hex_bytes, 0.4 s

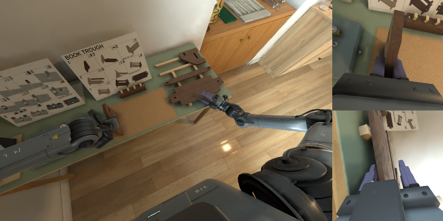R 244 660 359, -82 10 56, -4 -99 12, 54. L -306 599 182, -25 77 59, 92 0 40, 18. Base. Camera 703, 0 93 36, 100 0 0

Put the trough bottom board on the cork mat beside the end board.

7FC8068058087FF7FBFFF800800800800800800FFF800800800
